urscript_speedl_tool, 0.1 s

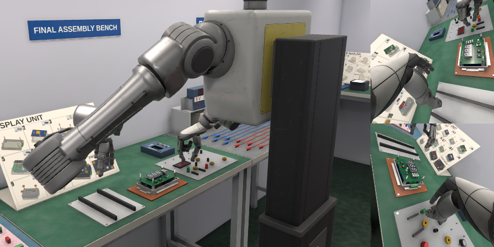R 9 554 1397, -4 100 0, -100 -4 3, 9, tips 16 33 134, 17 68 136, 7 47 80, -11 43 71. L -274 509 1204, 0 100 0, -3 0 -100, 84, tips 11 -1 133, 26 -101 135, 7 -101 135, -11 -43 71. Base. Camera 1418, 0 28 96, 100 0 0

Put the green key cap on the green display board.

speedl(in_tool([0.002, -0.006, 0.045, 0.00, 0.00, 0.00]), a=5) # right
rq_move(234) # right
set_thumb([0.000, 0.000, 0.000]) # right
set_index([0.000, 0.000, 0.000]) # right
set_middle([0.000, 0.000, 0.000]) # right
set_ring([0.000, 0.000, 0.000]) # right
speedl(in_tool([0.000, 0.000, 0.000, 0.00, 0.00, 0.00]), a=5) # left
rq_move(49) # left
set_thumb([0.000, 0.000, 0.000]) # left
set_index([0.000, 0.000, 0.000]) # left
set_middle([0.000, 0.000, 0.000]) # left
set_ring([0.000, 0.000, 0.000]) # left
set_base([0.000, 0.000, 0.00])
